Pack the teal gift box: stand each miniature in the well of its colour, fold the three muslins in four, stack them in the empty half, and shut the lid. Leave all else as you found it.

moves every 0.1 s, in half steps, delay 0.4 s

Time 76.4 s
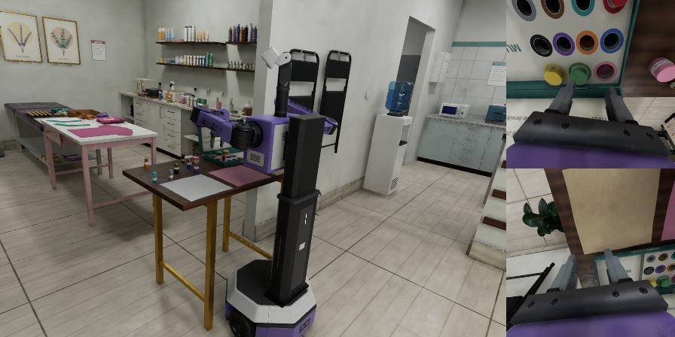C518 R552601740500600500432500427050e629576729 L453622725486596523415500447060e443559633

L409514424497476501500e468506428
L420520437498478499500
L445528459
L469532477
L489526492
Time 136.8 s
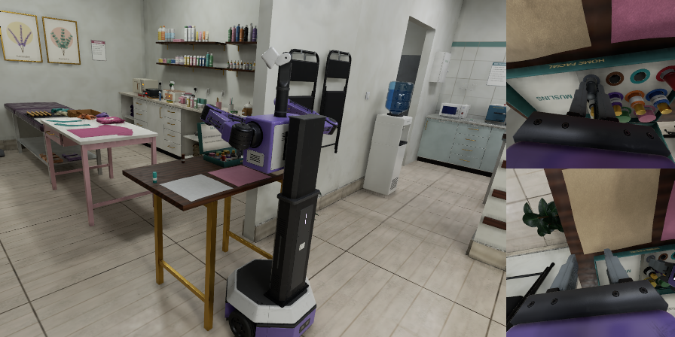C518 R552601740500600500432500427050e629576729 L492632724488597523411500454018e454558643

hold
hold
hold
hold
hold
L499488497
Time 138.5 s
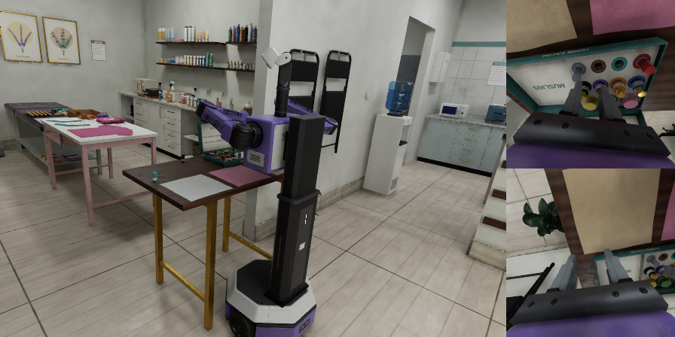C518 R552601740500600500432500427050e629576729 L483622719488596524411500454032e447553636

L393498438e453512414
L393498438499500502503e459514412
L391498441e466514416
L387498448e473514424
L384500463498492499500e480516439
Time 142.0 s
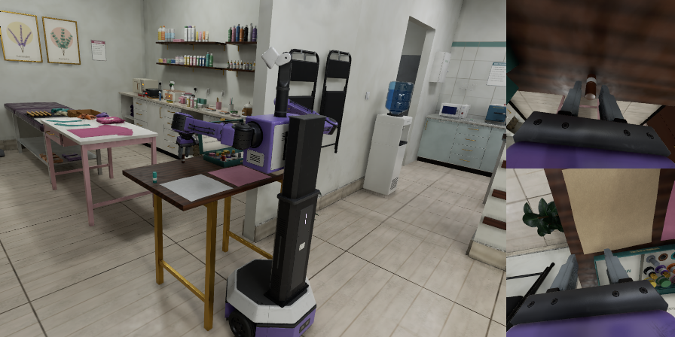C518 R552601740500600500432500427050e629576729 L407634698483597519426500433029e427565605

hold
L500500500500500500495
hold
hold
hold
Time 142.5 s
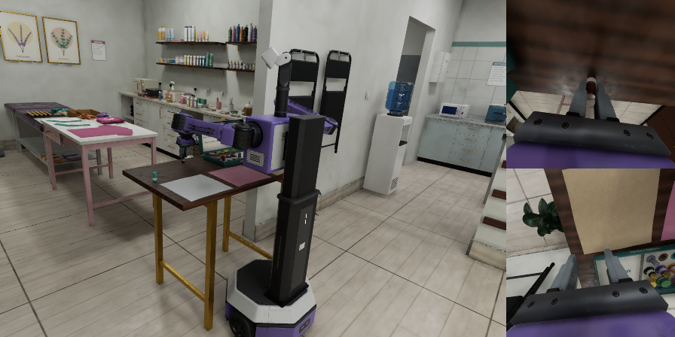C518 R552601740500600500432500427050e629576729 L407634698483597519426500433019e427565605

L500486500
L500468500
L500438500e501476494
L503414499e502468492
L514400496e503460490
L529400493e505454487
L564430487e504458480
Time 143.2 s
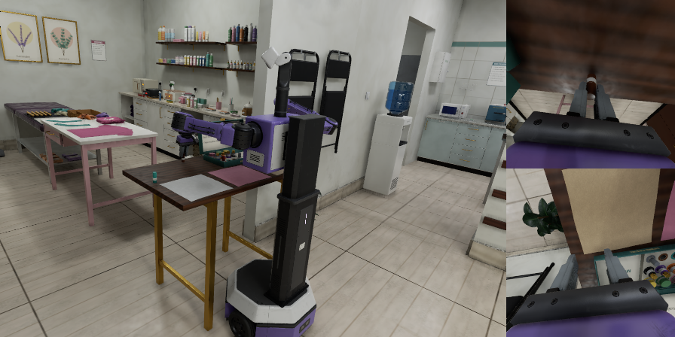C518 R552601740500600500432500427050e629576729 L407631698483597520426500433018e427564605

L595462480e502466479
L619488477e504470484
L629498480e506474494
L633502494498504499500e510476512
L631504509498508499500e514480533
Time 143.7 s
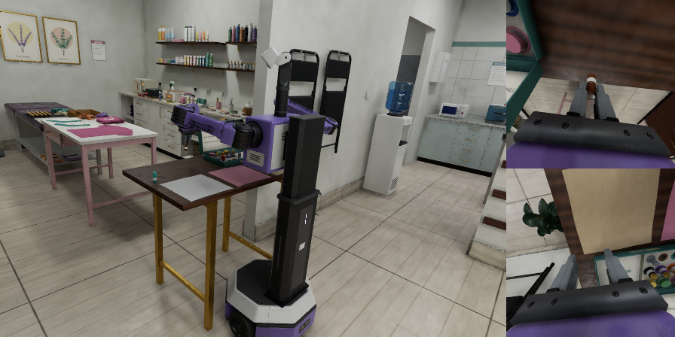C518 R552601740500600500432500427050e629576729 L413614696483596520426500433018e427556602

L629506530498514499500e521482554
L624506544500516500500e528486567
L623504554500518500500e534490577
L621504558501518498500e538494582
L620504560501520498500e542496582
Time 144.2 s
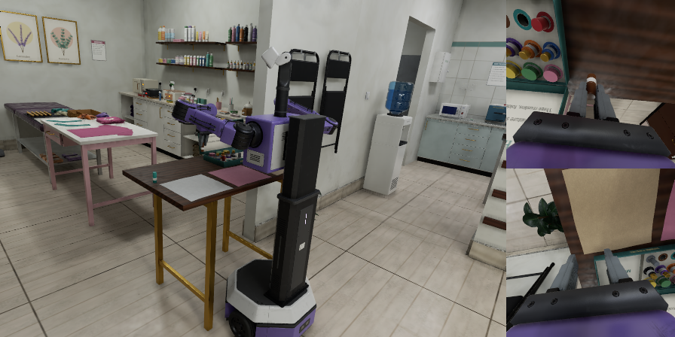C518 R552601740500600500432500427050e629576729 L439613695483597520424500435018e429551602

L620504560501520498500e549498583
L616506558500518500500e552502580
L609508554500516500500e553506574
L587518542502514501500
L562532529503510499500
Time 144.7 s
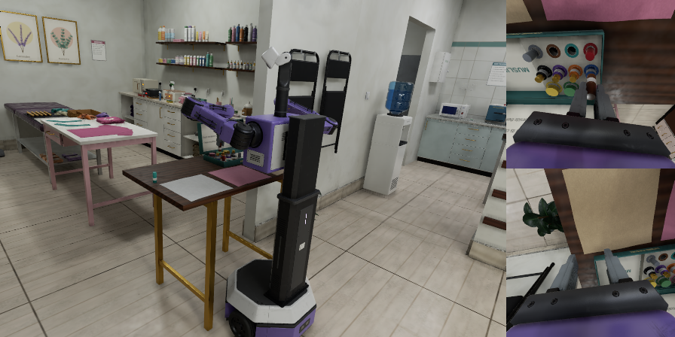C518 R552601740500600500432500427050e629576729 L464614706486597521416500445018e436548618

L533544515
L515552506
L504552502e499528511
L500546500e499528511
L500530500
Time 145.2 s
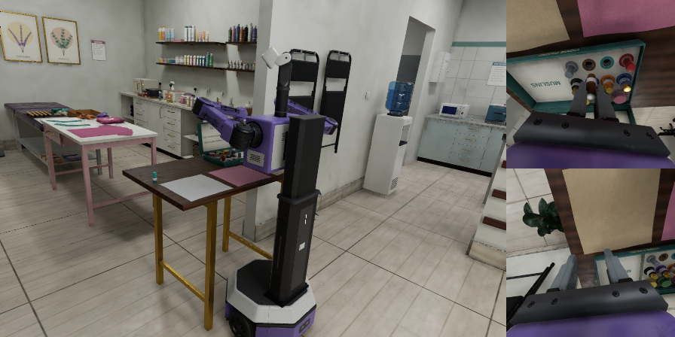C518 R552601740500600500432500427050e629576729 L483618715488597523411499454018e446549632

hold
hold
hold
hold
L499502497
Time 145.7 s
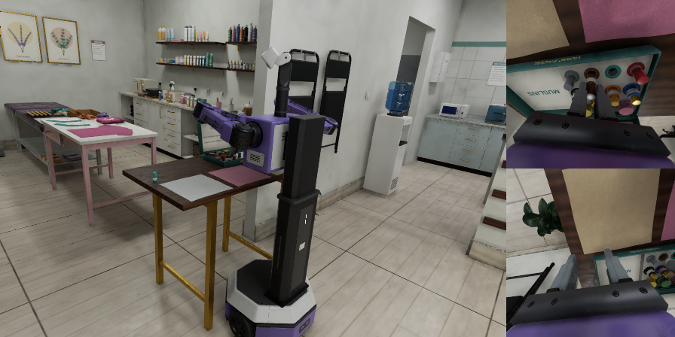C518 R552601740500600500432500427050e629576729 L484627716488597523411500454018e446554635

hold
L499508497
L500512500
L500516500
L500516500
L500516500
L500518500
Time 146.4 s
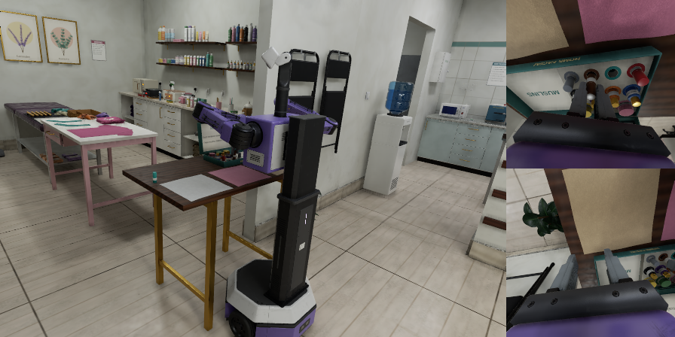C518 R552601740500600500432500427050e629576729 L484627716488596523411500454018e446555635

L500518500
L500516500
L500510500
hold
hold
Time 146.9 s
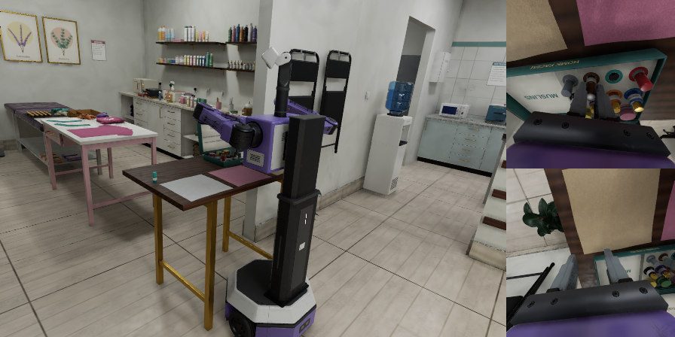C518 R552601740500600500432500427050e629576729 L484631716488597523411500454018e446556635

hold
L501500498500500500510
L500500500500500500509
hold
hold
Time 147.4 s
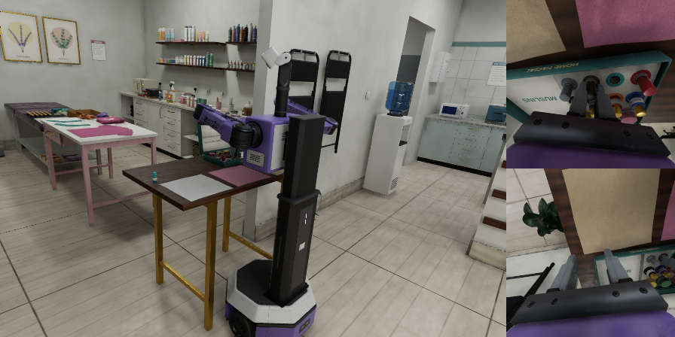C518 R552601740500600500432500427050e629576729 L484633716488597523411500454018e446557636

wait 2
L501486498e496500495
L499470497
L495448493
L485438485
L466448461498496499500e473468458
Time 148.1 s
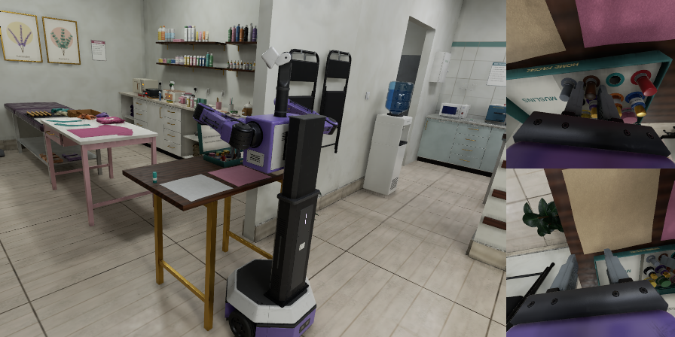C518 R552601740500600500432500427050e629576729 L484633716488597523411500454027e446557636

L444468436498492499503e454476434
L427486416498490499500e442484414
L417496405500488500500e441488403
L414500402499488502500e443492395
L415500400499488502500e448498390
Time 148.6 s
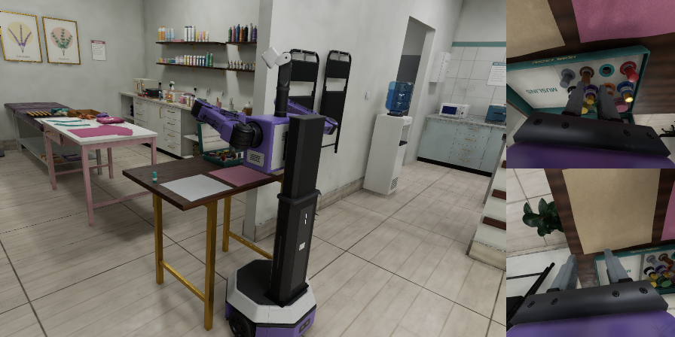C518 R552601740500600500432500427050e629576729 L481623712488597523412500453028e444552632

L415500400497488501500e453502384
L413502399498488499503e461506382
L413502399498488499500e469512377
L413502399498488499500e477516374
L413502399497488501500e486520374
